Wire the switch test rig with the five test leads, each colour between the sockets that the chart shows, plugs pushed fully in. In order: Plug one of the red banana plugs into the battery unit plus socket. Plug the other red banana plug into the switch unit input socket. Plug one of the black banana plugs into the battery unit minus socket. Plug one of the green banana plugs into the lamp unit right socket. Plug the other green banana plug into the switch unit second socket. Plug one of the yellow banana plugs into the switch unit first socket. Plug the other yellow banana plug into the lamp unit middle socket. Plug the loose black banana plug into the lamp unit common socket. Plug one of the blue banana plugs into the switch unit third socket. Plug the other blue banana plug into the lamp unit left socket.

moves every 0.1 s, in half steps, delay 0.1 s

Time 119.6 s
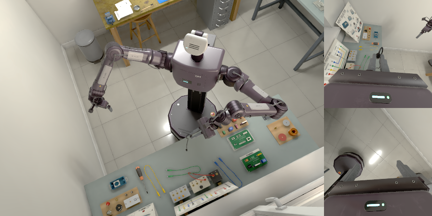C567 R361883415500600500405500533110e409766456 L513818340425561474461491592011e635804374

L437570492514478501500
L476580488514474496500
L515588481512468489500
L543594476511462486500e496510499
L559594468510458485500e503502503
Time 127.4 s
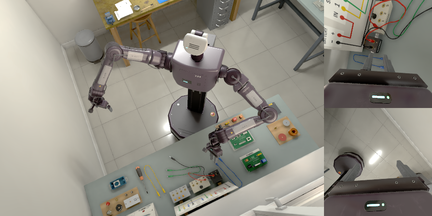C567 R361883415500600500405500533110e409766456 L557905321499584446453548574030e631822374

L519496508504584473500
L519496505500584474500
L520496504496586476500
L519498505491586480500
L519498505487586481500
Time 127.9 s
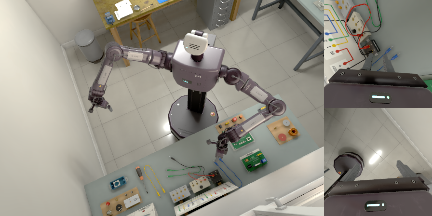C567 R361883415500600500405500533110e409766456 L562903322483588455532548582030e640815382

L518498507484586482500
L517498504480584484500
L516500505473584486500
L515500507472578487500
L511500506482548493500
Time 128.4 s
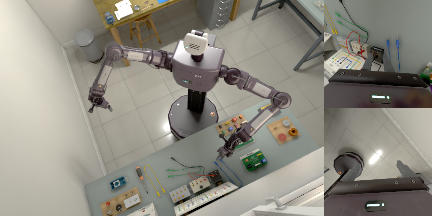C567 R361883415500600500405500533110e409766456 L566903323463585462585547523030e646810390

L506498502494516498500
hold
hold
L506500505484532495500
L512502507468566489500
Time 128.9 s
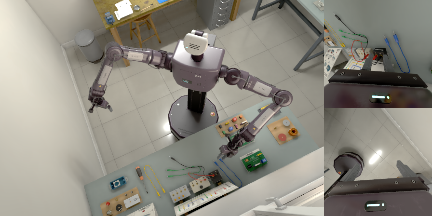C567 R361883415500600500405500533110e409766456 L568903324458583464589545500030e647809392

L518502510460578488500
L520500511459578490500
L521500512456576490500
L522502510455572492500
L524504512459564493500
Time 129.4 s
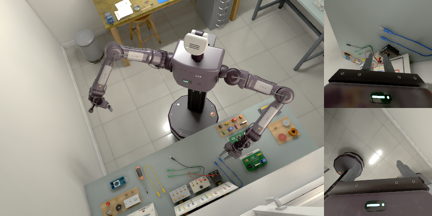C567 R361883415500600500405500533110e409766456 L572904326442576470568524431030e650807397

L526508513465552495500
L519514508478532498500
L512520504490516500500
L504514501
hold
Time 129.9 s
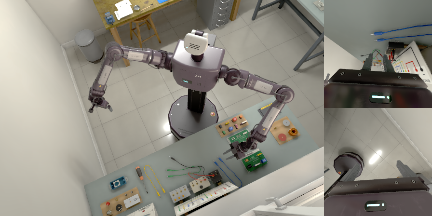C567 R361883415500600500405500533110e409766456 L577907328434571475535500406030e650807397

hold
hold
B502498498
B509491493
B519482485
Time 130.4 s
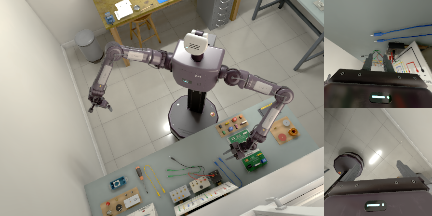C567 R360883416500600500406500533110e409766456 L576908327433571476534500406030e649807396

B529473477
L488498498 B536466471
B541461468
B543458466
B544458465
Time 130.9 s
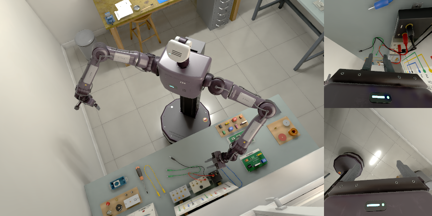C567 R333884422500600500409500542110e389767457 L539908312431571483525500403030e623807376

B542460466
B538464469
B531469474
B523477481
B514487489
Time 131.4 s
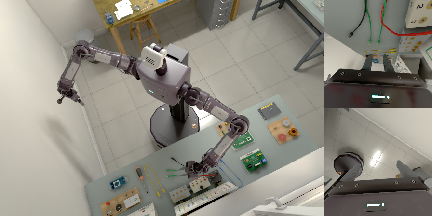C567 R304884433501600500415500553110e362766463 L496908301430571491513500401030e585807354

hold
hold
hold
hold
hold
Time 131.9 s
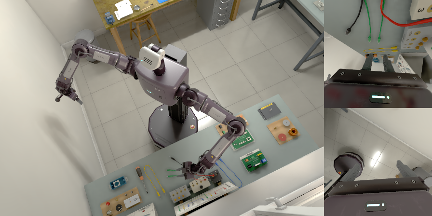C567 R303882435500600500415500553110e358766464 L494908300430571491512500401030e579807351

hold
hold
hold
hold
hold
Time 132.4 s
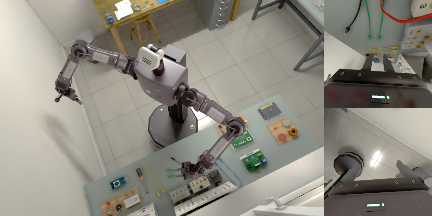C567 R302883435500600500416500554110e358766463 L492907300430571492512500401030e579807350

L490514500500500500489
L478530498
L467550496
L461562497500502500500
L461566497
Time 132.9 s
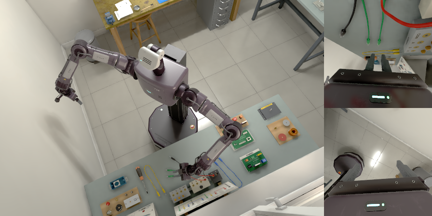C567 R302883434500600500416500554110e358766463 L487916299430571492512501401019e575812346

L470562499
L481548498
L493534499
L499524502
L500520503
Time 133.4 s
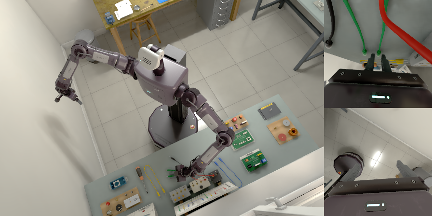C567 R302883434500600500416500554110e358766463 L480930299430571493511500401019e566822341

hold
L502502501
L502502501500500500481
hold
hold
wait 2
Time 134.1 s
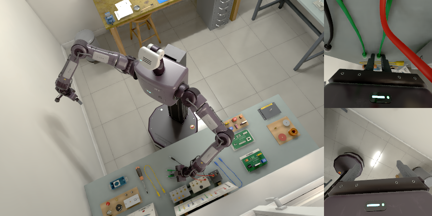C567 R302883435500600500416500554110e358766463 L480931299430571492511500401013e565824340

hold
hold
hold
L502484501
L502464501
L500444497499504494500
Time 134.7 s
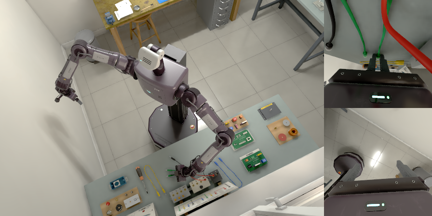C567 R302883434500600500416500554110e358766463 L480929299430571492511500401011e566823341

L501434496498510483500
L498430493495520465500
L498432490491530451500
L495436483484538443500
L496442476477542440500
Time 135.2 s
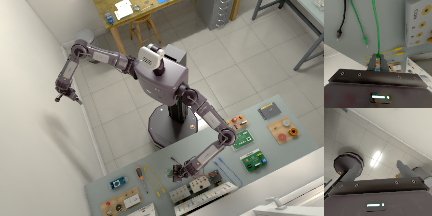C567 R302883435500600500416500554110e358766463 L480912296452587498493493400011e567815339

L496450471470542439500e422482444
L496458463464542443500
L498466458460544444500
L501476454460544444500
L505482453460544444500e408484467
